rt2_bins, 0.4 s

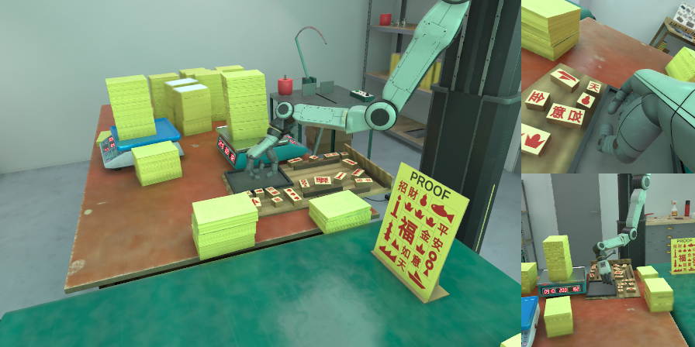R 466 -392 825, 7 25 -97, 96 -29 0, 8, tips 22 37 129, 24 76 130, 8 52 90, -14 48 80. Base. Camera 1106 619 1439, -47 -76 -44, -84 55 -4

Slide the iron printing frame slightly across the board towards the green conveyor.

0 131 131 105 129 127 128 237 128 128 128 128 128 128 128 128 128 128 128 128 128 128 128
